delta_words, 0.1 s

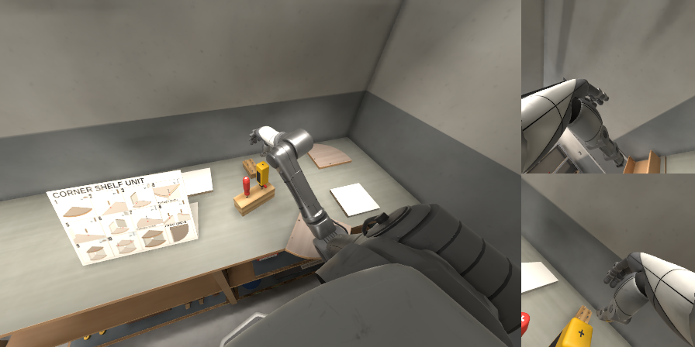R -11 457 593, -27 88 39, -51 -47 72, 48, tips 13 19 134, 25 83 135, 7 83 136, -12 84 131. L -735 121 144, -64 65 40, 39 73 -56, 104, tips 9 10 133, 25 -112 135, 7 -113 135, -11 -113 131. Base. Head -33 45. Camera 730, 0 72 70, 100 0 0

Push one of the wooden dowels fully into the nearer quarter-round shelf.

R up 1 near 1 tipaway 0t499500500r500501500 L near 1 tipaway 0t500500500m500500500 B517487529
